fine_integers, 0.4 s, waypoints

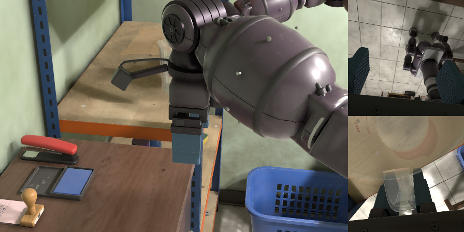R 659 -432 1064, 35 -14 -93, -36 -93 0, 22. L 591 351 1288, 0 0 -100, 0 -100 0, 94. Camera 504 1034 1691, 15 -87 -47, -99 -17 0
65910,-43242,106379,29645,-5567,5738,2189,59135,35121,128756,31397,-4,26,9400

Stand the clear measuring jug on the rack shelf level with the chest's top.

66592,-43082,104224,29677,-5380,5883,0,59075,35093,128808,31393,0,29,9400
